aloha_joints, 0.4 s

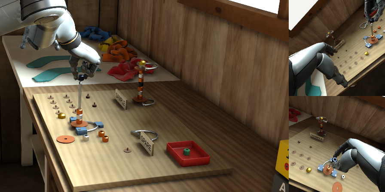R joints 111 58 -103 128 63 -52 117, 520 38 201, -5 34 -94, 99 -7 -8, 6, tips 17 30 123, 25 59 125, 6 45 63, -14 42 56. L joints 14 39 16 144 52 -115 23, 441 300 240, -1 0 -100, -99 16 1, 96, tips 17 13 122, 29 -106 123, 6 -107 125, -18 -107 121. Torso joints 670. Base. Camera 116 -1359 630, 39 87 -32, 92 -39 7
[0.247, 0.683, 0.281, 2.507, 0.904, -2.011, 0.400, 1.00, 0.017, 0.013, 0.122, 0.029, -0.106, 0.123, 0.006, -0.107, 0.125, -0.018, -0.107, 0.121, 1.930, 1.019, -1.803, 2.235, 1.095, -0.913, 2.050, 0.06, 0.017, 0.030, 0.123, 0.025, 0.059, 0.125, 0.006, 0.045, 0.063, -0.014, 0.042, 0.056, 0.670, 0.000, 0.000, 0.000]

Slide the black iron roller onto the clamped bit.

[0.247, 0.684, 0.282, 2.507, 0.904, -2.011, 0.400, 1.00, 0.017, 0.013, 0.122, 0.029, -0.106, 0.123, 0.006, -0.107, 0.125, -0.018, -0.107, 0.121, 1.928, 0.990, -1.795, 2.222, 1.093, -0.922, 2.066, 0.00, 0.020, 0.041, 0.120, 0.024, 0.049, 0.121, 0.006, 0.045, 0.063, -0.013, 0.042, 0.056, 0.670, 0.000, 0.000, 0.000]
